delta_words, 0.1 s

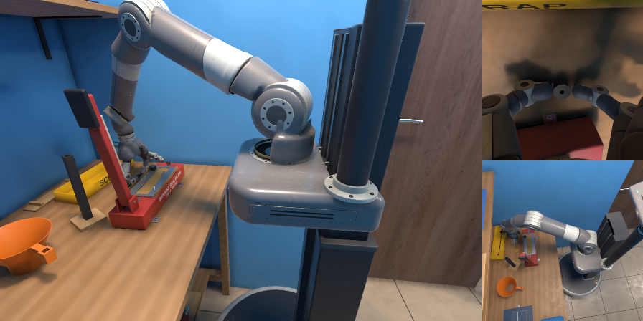R -428 502 913, 3 99 12, 30 -12 95, 26, tips 0 -26 158, 30 125 157, 0 23 160, -30 125 157. Base. Camera 511, 0 43 90, 100 1 0

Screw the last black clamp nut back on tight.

R right 1 down 2 close 8t500503500i500499500m500495500r500499501 B500500500
